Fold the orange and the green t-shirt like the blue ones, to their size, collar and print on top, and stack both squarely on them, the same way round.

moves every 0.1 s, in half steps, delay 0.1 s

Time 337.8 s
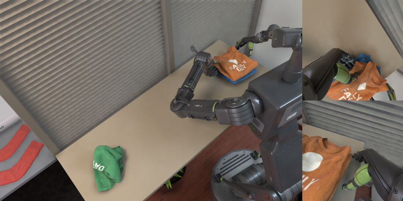C553 R609811567466591475441500580090t515495625i521601626m504600626r487598622l473597606e705766520 L562804536570545556545412514025t515473624i521434625m504432626r487433622l473432609e507777446

R512492508i500500499 L488484484497508524500
R510492507t500501500i500502499m500499500l500501499 L488484484497508524500t500501500r500499500l500499500e492470514
R507490504t500501500i500503498 L492482485495508524500
R505488504t500503500i500503498m500497500r500498500l500501500 L493484488497510524500t500501500i500499500l500499500
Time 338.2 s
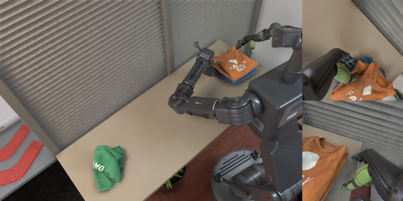C553 R612810570466591475441500580087t515495624i521596627m504599626r487599622l473596606e706765519 L559801533564558551561422513025t515473624i521433625m504433626r487433622l473431609e506772448

R505486504i500504498 L495484488502514523500
R506482502t500503501i500504499m500500499r500497500l499501500 L497482489505518524500t500501500m500499500r500499500l500499500
R504476499t501512501i500502500m500498500r500497500l500499501 L498480487507522525500
R504472499t500503500i500498498m500496500r500496500l500497501 L498478487508524523500i500499500l500499500
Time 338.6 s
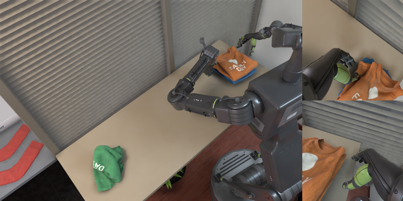C553 R613807571466591475441500580083t515498625i521595627m504596625r487597622l472597606e707764519 L558799531558567546573432505027t515474624i521432625m504433626r487432622l473430609e505767451

R504470499i500496498 L499478489506524523500
R502470501i500497499m500499500 L501478490507524525500t500501500m500499499r500499500l500499500
R502470501t500508500i500502500m500497500r500497500l500498501 L501478488507524525500
R502470499t500503500i500496500m500495500r500496500l500496502 L501476488507524525500t500502500i500499500m500499500l500499500
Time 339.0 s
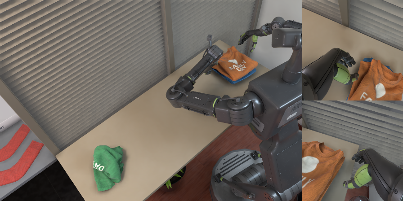C553 R614801571466591475441500580076t515502625i521592626m504593625r487593622l472594607e707762520 L558794529552576539585449485028t515475624i521431625m504432625r487431622l473429609e503763452

R501468496t500502500i500497500 L503476488508524523500
R499470496499500498500t500501500m500495500r500495500l500496501 L505476489508524523500m500499500r500499500l500499500
R499472496497498495500i500497500 L505478491508524523500e495472505
R499472498496498493500t500502500m500495500r500495500l500496500 L505478491506526523500
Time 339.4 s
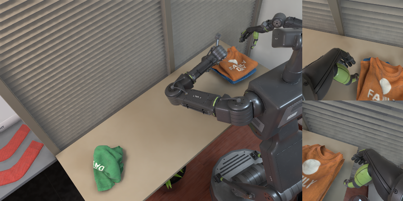C553 R615796571467591475441501581068t515506625i521590626m504588625r487589622l472590609e708760520 L558790527546582535588464469031t514476624i521430625m504431625r487430622l473428609e502758452

R499472496496498491500t500502500i500497500m500497500 L505480491505528520500
R499472496496496491500t500502500i500497500m500495500r500495500l500496500 L504480493505528518500
R500470494496496493500t500503500i500497500m500497500r500497500l500497500 L504480493506528516500
R500470494494498492500i500496500m500495500r500495500l500496500 L505480491506528514500
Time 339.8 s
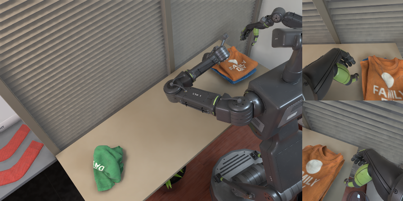C553 R615789570474592471439508579060t515509625i521586626m504582625r487582622l472584609e705758523 L559786525539587530583481447031t514476624i521430625m504430625r487429622l472428609e501753453

R500472494495498490500t500503500i500496500r500497500l500497500 L507480491506530516500
R500472492496498491500t500501500i500500499m500499500r500497500l500497500 L507482491506530516500
R500472492496496491500t501511498i500495499m500497499r500497500l500497500 L504482493506528516500
R500472492496496493500t500504500i500495500m500496500r500496500l500496500 L507480491506528516500
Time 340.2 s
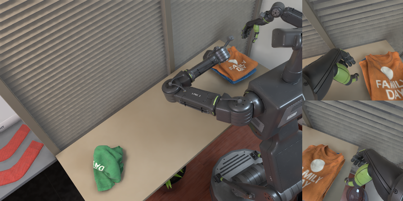C553 R615784569480592467439515578053t515512625i521582625m504578625r487578622l472580609e702757526 L560783524534590525571493430031t514476624i521430625m504430625r487429622l472428609e499750451

R498476491498498493500t500504500 L507482491506528516500
R500480494497500495500t499503500i500495500m500497500r500497500l500497500 L505484491504526514500
R500484494497498495500i500495500 L504486493503522511500e492482491
R499488496t500506500i500497500m500498500 L504490495502516509500
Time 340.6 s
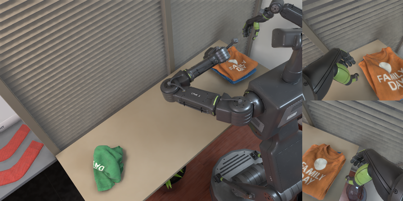C553 R615779568485592464438519576041t515519624i521575625m504574625r487574622l472576609e699755528 L561779523529593522556503417031t514476624i521430625m504430625r487429622l472428609e497747449

R497492495t500502500i500498500 L501492496503510505500
Rt501505500i500497500m500498500 L501494496501506502500
Rt500499500i500499500m499500500
Rm500501500 L499498496
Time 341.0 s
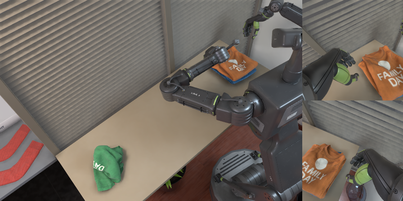C553 R615778568486592464438520576033t515523624i521572625m504572625r487573622l472575609e698754528 L562778522527594521549505413031t514476624i521430625m504430625r487429622l472428609e497744448

Rm500501500
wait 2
R497498495500498500500 L499498498502500501500
R495498495500496500500 L499500498502502501500
R491496495502492501500 L497502497504506501500
R485496494504488501500t500501500r500499500l500499500 L493502496506510502500t501499500
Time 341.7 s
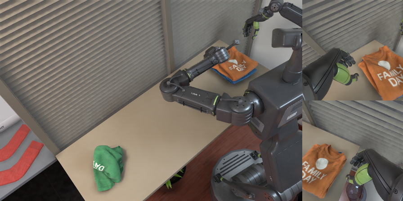C553 R615778568486592463437520575036t515521624i521572625m504573625r487573622l472575609e698755529 L562778522527594522549506413031t514476624i521430625m504430625r487429622l472428609e496745448

R479498492506484502500m500499500 L491504495508512502500t501500500
R476500489506480502500m500499500 L490504497510514503500
R470500487508476502500 L490506497512518503500
R468500489507472504500t500501500r500499500 L488508497512522503500r500501500
